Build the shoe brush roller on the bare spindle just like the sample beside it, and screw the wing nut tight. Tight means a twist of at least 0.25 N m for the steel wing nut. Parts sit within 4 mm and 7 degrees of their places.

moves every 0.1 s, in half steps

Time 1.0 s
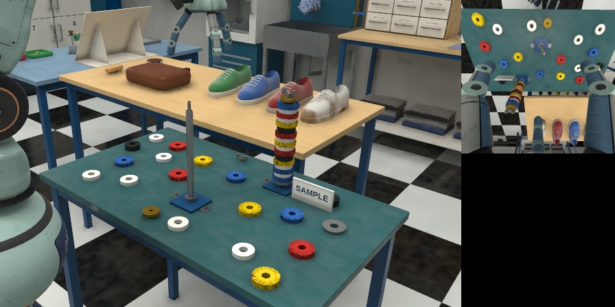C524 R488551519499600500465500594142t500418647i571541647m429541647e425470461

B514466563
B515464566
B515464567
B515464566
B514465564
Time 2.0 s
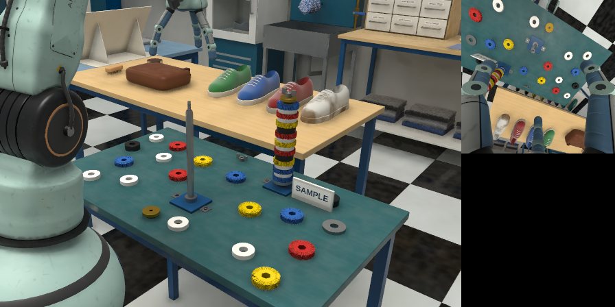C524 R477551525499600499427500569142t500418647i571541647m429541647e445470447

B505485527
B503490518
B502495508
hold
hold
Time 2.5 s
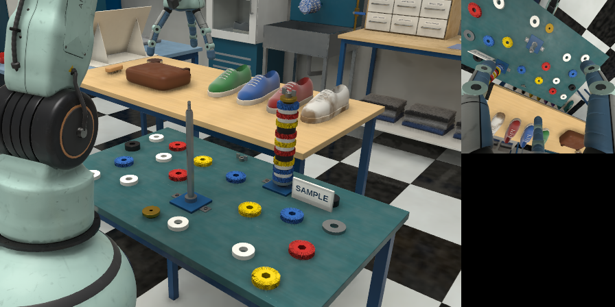C524 R475551526499600499424500565142t500418647i571541647m429541647e448470445

hold
hold
hold
hold
R509508495t500502500i498499500m502499500
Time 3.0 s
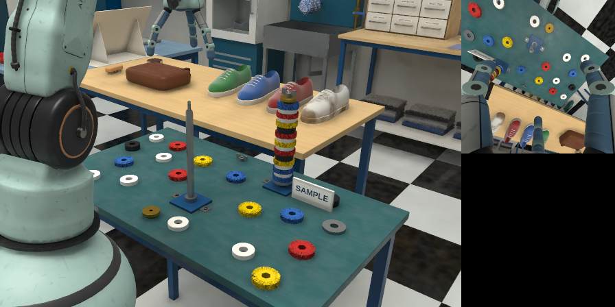C524 R475551526499600499424500565142t500418647i571541647m429541647e448470445

R523518486500502500500t500512500i490494500m510494500
R543534474500504500500i490494500m510494500
R560548464500506500500t500510499i491495499m509495499
R571558458500508500500t500506499i491495499m509495499
R574560457501508498500t500505500i490495500m510495500
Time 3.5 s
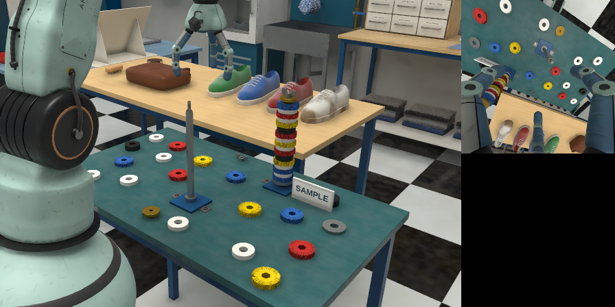C524 R490563517499600500428499569114t500434646i555532646m445532646e451470445

R576562458501510498500t500505500i489494500m511494500
R577564456499514497500t500507500i489494500m511494500
R576566458499520497500t500508500i490494500m510494500
R574564461501524498500t500509500i496497500m504497500
R576566462501528498500t500509500i496497500m504497500
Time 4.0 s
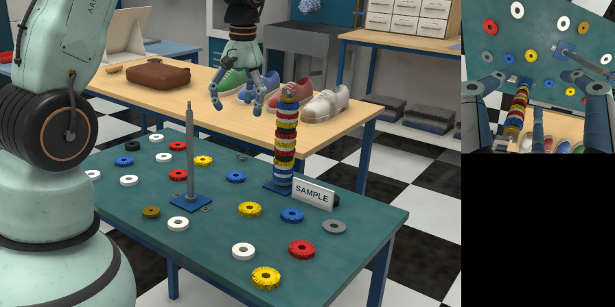C524 R508578507499600500438499579087t500444646i542525647m458525647e460474448

R574570463501530498500t500509500
R573570465498532499500t500499500i496498500m504498500
R575570466498534499500t500508499i485492497m515492497
R574572468501534498500t500504500i496498500m504498500
R573574470501534498500t500514499i490494498m510494498
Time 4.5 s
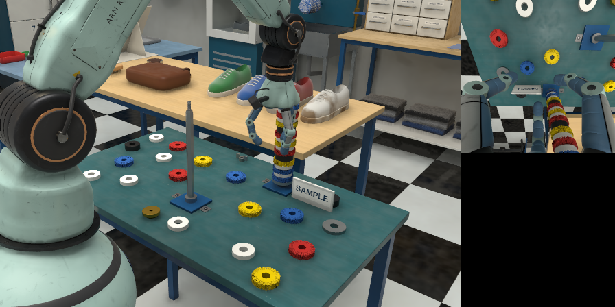C524 R530600497499600500468500595065t500455646i533519646m467519646e475483453

R573574470501534498500t500500501i508504501m492504501
R572574471501532498500
R572574473499528497500m492505501
R572576473499524497500t500498500
R571576475501522498500
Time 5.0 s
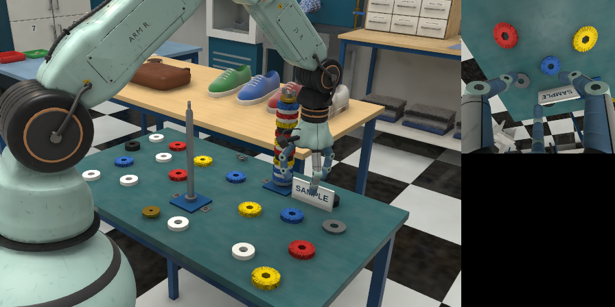C524 R550620489499600500494500600075t500454647i540523646m461523646e492498456

R568576476501518498500
R559570479501514498500
R547558485501508498500
R532536491501504498500
R518522494
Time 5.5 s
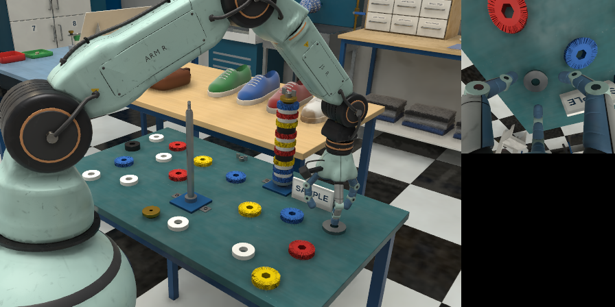C524 R562635485499600500503500600076t500454647i540523646m461523646e504513456

R510512497
R505506498
R503502499
hold
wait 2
R504508502
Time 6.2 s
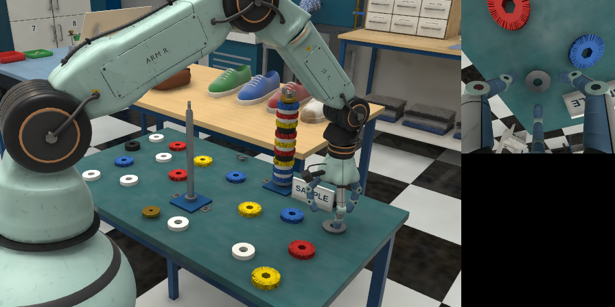C524 R564636485500600500504500600076t500454647i540523646m461523646e505515456

R506518500
R508532501
R508538501
R506534500
R502524501
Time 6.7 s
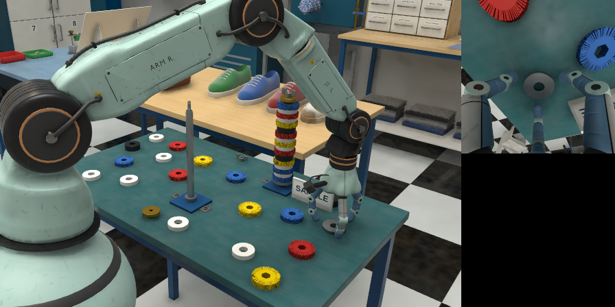C524 R565644485500600500504500600076t500454647i540523646m461523646e508522457

R500512500
hold
Ri500501501
hold
Rt500506500i495498501m505497501
Rt500512500i490495501m510494501
R500506500499502497500t500512500i489494500m510494500
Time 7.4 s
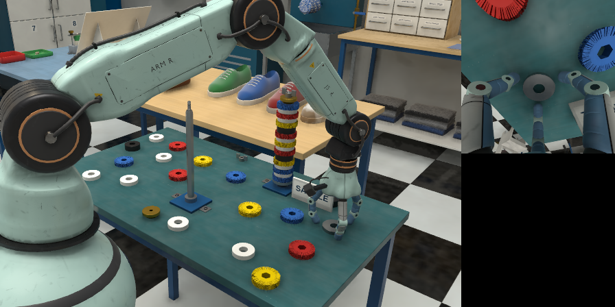C524 R565645485499600501503499600068t500460647i538522647m463521647e509522457

Rt500511500i489494500m511494500
Rt500506500i489494500m505497500
Rt500501500i493497500m502499500
Rt500505498i497499498m506496497
Rt500510496i491495497m512492495
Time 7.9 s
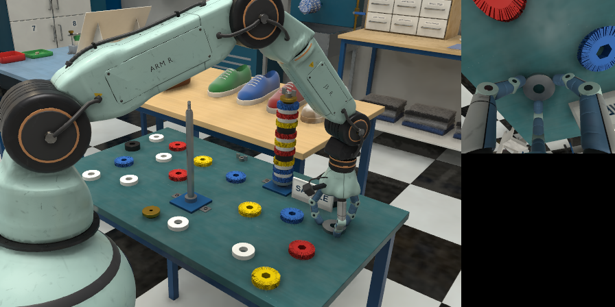C524 R565645485500600500504500600051t500468647i531518647m472517647e508522457

Rt500513495i487493495m516490493
Rt500512496m514490494
hold
Rt500511497
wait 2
R500490500
R495474502i488494497m513489495
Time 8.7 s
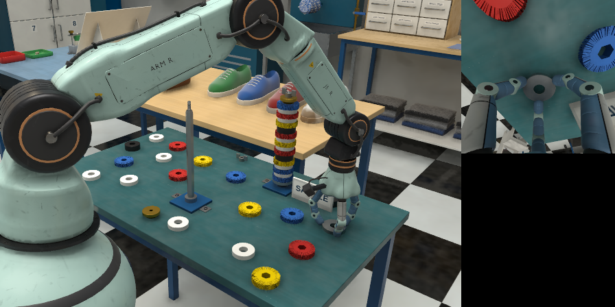C524 R565645485500600500504500600048t500470646i530517645m473516646e508522457

R478450511500504500500
R459434522500510500500
R438438535500514500500
R423452546500516500500
R416468552501518503500
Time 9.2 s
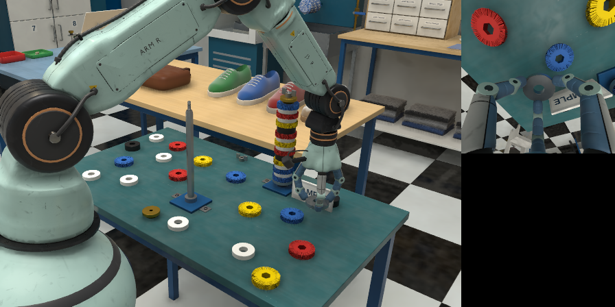C524 R553631492501600500514500599048t500470646i530517646m472516646e498507459

R412478557501518503500
R415488560500518500500
R413492564500518500500
R415494565501514503500
R415496565501512503500
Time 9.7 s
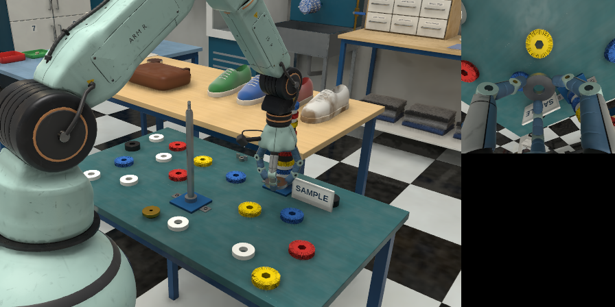C524 R531627507501600500529500596048t500470646i529517646m472516646e486500467

R415498565501510503500
R415500565500508500500
R416500563500504500500
R414500562
R413502559501496503500i490493497m515489494
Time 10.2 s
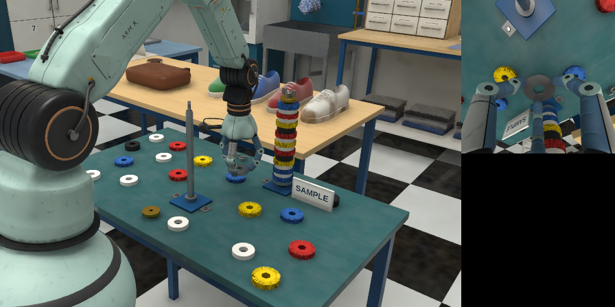C524 R508627524501600500536500593048t500470646i529517646m472516646e474500476

R410502556501492503500
R408500551502490501500
R404500545502486501500
R401502535500484500500t500512496i489495497m515489494
R398504527499484502500t500492503i503503503m492507504
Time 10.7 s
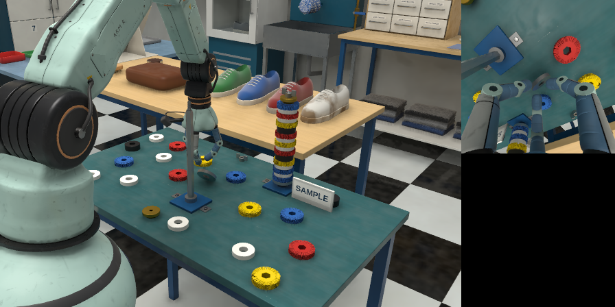C524 R481627538501600500525500597022t500481643i520511643m486505641e462500483

R398504516501484503500m489509506
R436502508
R480500501
hold
hold
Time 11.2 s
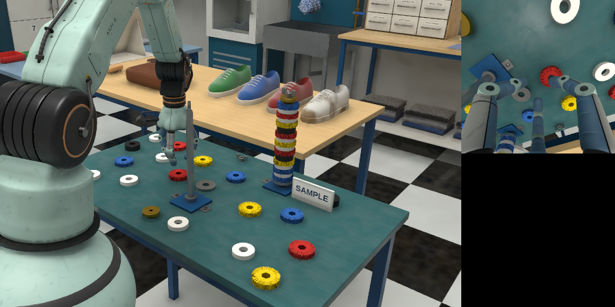C524 R467628540500600500518500598041t500471647i525514646m475514647e455499484

R500500500
Rt500498500i502501500m498502500
R505502498500504500500t500486500i513507500m487508500
R512506496500508500500t500484500i515509500m485509500
R518510494500516500500
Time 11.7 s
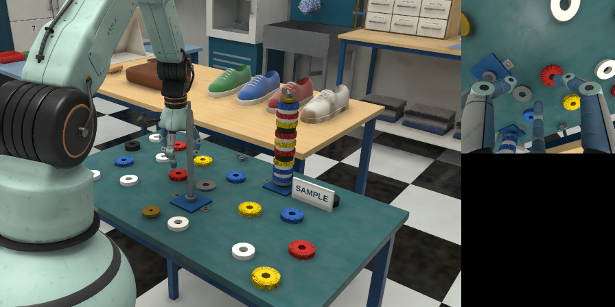C524 R467628540500600500520500598058t500463647i531518646m469518647e456499484

R522510494500524500500
R523510492500532500500t500498500m498501500
R522510494500536500500
R521512496500536500500
R521512496500534500500
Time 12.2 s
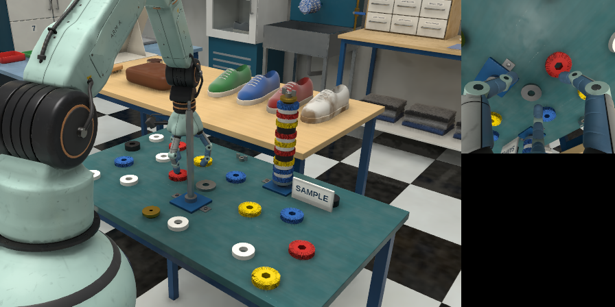C524 R474631538500600500548500588076t500454647i540523646m460523647e459501485

R522512494500536500500
R522510494500536500500
R522510494500536500500
R521512496500536500500
R521512496500534500500
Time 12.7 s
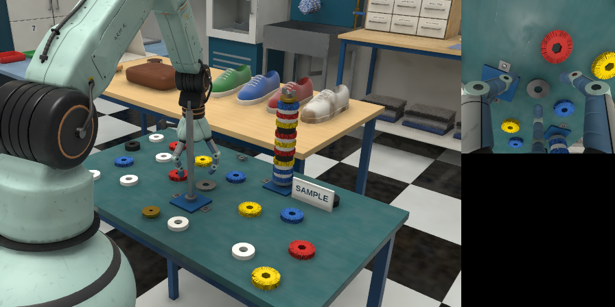C524 R479634537500600500575500566076t500454647i540523646m460523647e463503485

R521512496500534500500
R519512495500528500500
R517510496500518500500
R514508497500512500500
R510506497
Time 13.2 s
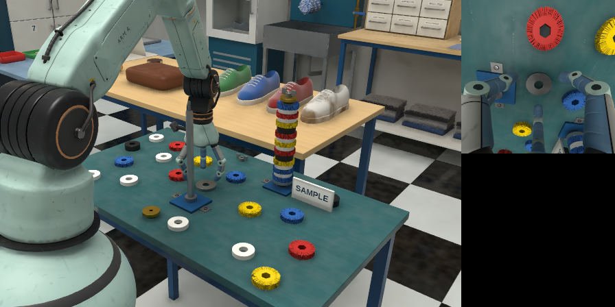C524 R484637536500600500588501548076t500454647i540523646m460523647e466506486

R507504499501504498500
R504502500
hold
hold
R503506497
R504514495
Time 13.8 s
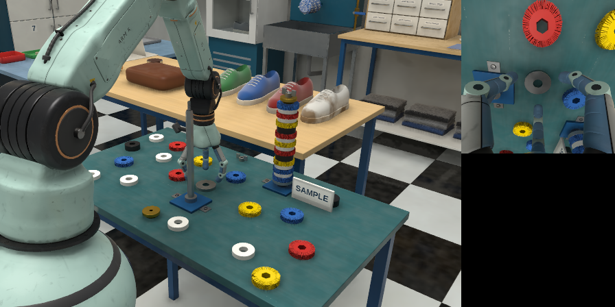C524 R486638535500600500589500546076t500454647i540523646m460523647e466506486

R505526493
R505532493501500503500
R504528495
R503520499
R500510500
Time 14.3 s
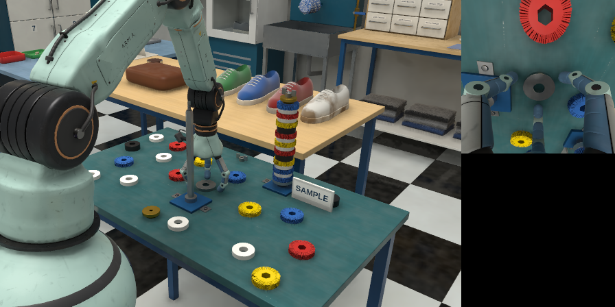C524 R487645534499600500589501546076t500455647i540523646m460523647e469510488

hold
hold
Rt500512500i490494500m510494500
R498506499500498500500
Rt500512500i490494500m510494500
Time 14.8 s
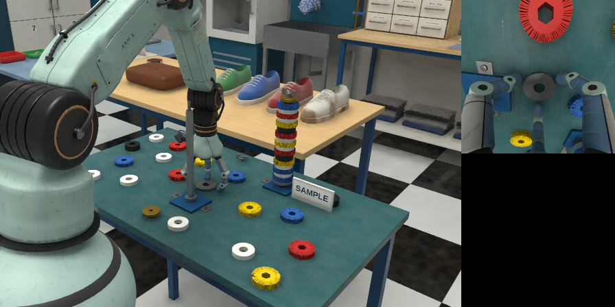C524 R487645534500600500588500547062t500463647i533519646m465521647e468511488

Rt500505500m510494500
Rt500505500i501500500m504497500
R502506501t500505500m504498500
Rt500504499i497498499m503498499
Rt500508497i489494497m509495497
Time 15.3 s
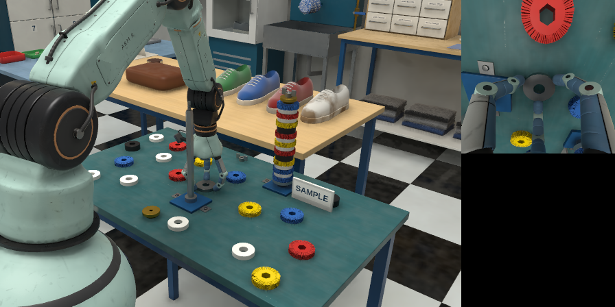C524 R487645534499600500588501547052t500467647i531517646m472517647e468511488

Rt500512496i484491495m514492495
Rt500513496i485491495m515491495
Ri486492495m515492495
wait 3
R496490500
R488476502
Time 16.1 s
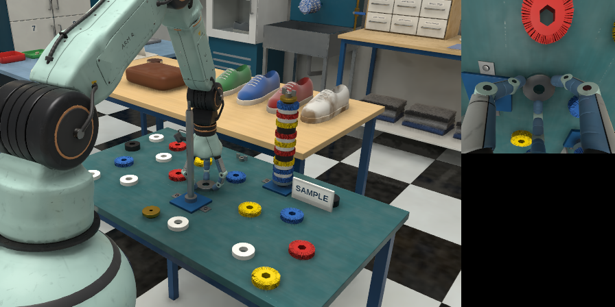C524 R486645534499600500588501547048t500468646i528516646m473516646e468510487

R463458506
R434450508
R414454510
R402464512
R396474511
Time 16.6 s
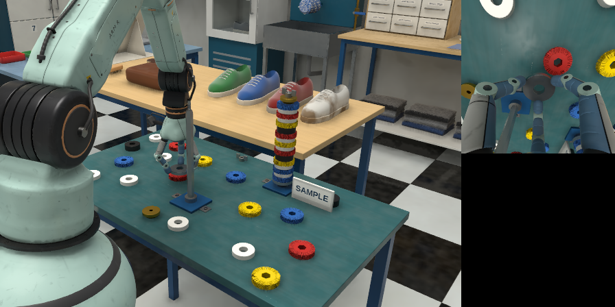C524 R466633537500600500588500547048t500468646i528516646m473516646e457501485

R394480510
R396484511
R401488509
R420492506
R442494504t500511497i485492495m514490495
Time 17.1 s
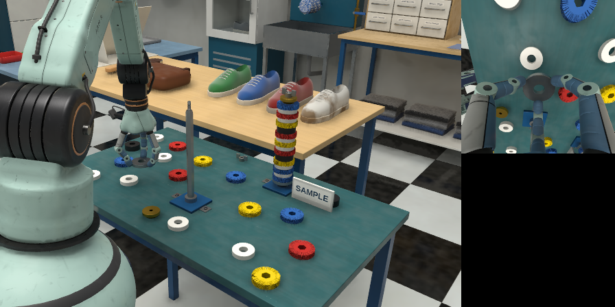C524 R441630539501600500588499547048t500468646i528516646m473516646e443497486

R464496503
R480498501
R491498501
R496498500
hold
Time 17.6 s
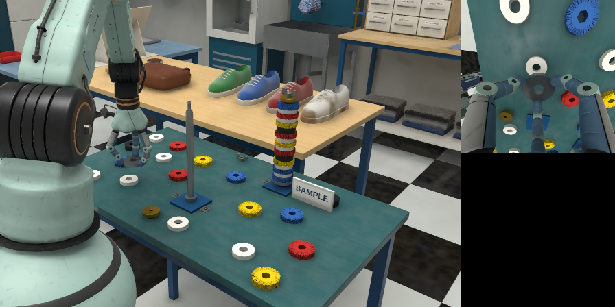C524 R437629539500600500588500547048t500468646i528516646m472515646e440497486

R500500500i487492495m515492494
hold
hold
R495510502
R488524504
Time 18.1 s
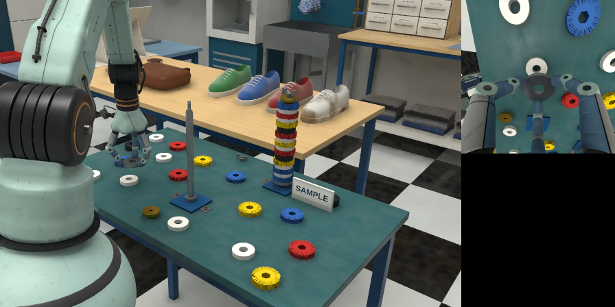C524 R436630539500600500588500547048t500468646i528516646m472515646e440497487

R481542505
R477554508
R484548507
R493532501501502503500
R498516499
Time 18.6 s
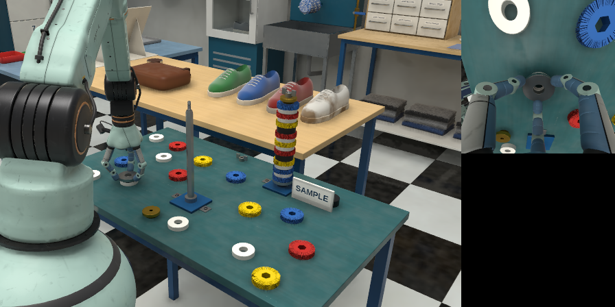C524 R432642541500600500589500546048t500468646i528516646m472515646e438506493

R500504500500500500500
hold
R500500500
Rt500492500i505503500m495503500
Ri508504501m492504501
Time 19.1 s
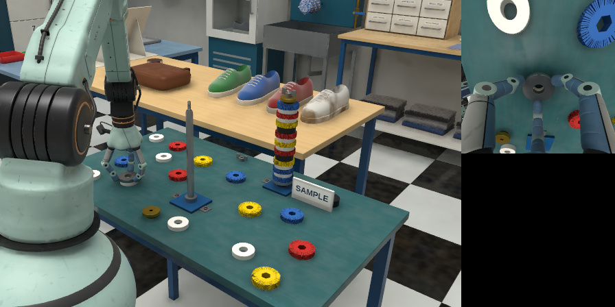C524 R432642541500600500589500546053t500465646i530517646m471516646e438506493

Rt500491500i508505501
Rt500492500i508505501m492505501
Rt500496500i508505501m493505501
Rt500499500i508505500m493505500
Ri508505500m492505500
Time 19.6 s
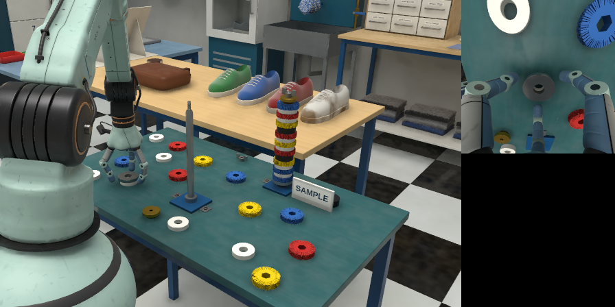C524 R432642541500600500589500546077t500456646i542524647m459523647e438506493

Ri508505500m492505500
Ri507504500m492505500
Ri505503500m492505499
Ri504502500m492505499
Ri503502500m493504499
